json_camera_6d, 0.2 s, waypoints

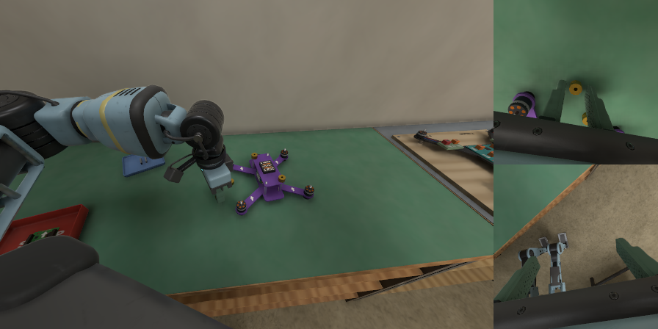R 395 117 142, 0 72 69, 95 22 -24, 110. L -79 78 448, 0 73 69, -47 -60 64, 28. Base. Head 19 44. Camera 388, 0 -72 -69
{"right": {"position": [0.395, 0.117, 0.142], "rotation": [0.325, -0.652, 0.685, 0.946, 0.224, -0.236], "gripper": 0.110}, "left": {"position": [-0.079, 0.078, 0.448], "rotation": [-0.882, 0.326, -0.341, -0.472, -0.604, 0.642], "gripper": 0.028}, "base": [0.000, 0.000, 0.000], "head": [0.332, 0.761]}

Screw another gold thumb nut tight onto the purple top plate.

{"right": {"position": [0.395, 0.117, 0.142], "rotation": [0.325, -0.652, 0.685, 0.946, 0.224, -0.236], "gripper": 0.110}, "left": {"position": [-0.079, 0.083, 0.452], "rotation": [-0.882, 0.326, -0.341, -0.472, -0.604, 0.642], "gripper": 0.028}, "base": [0.000, 0.000, 0.000], "head": [0.331, 0.761]}
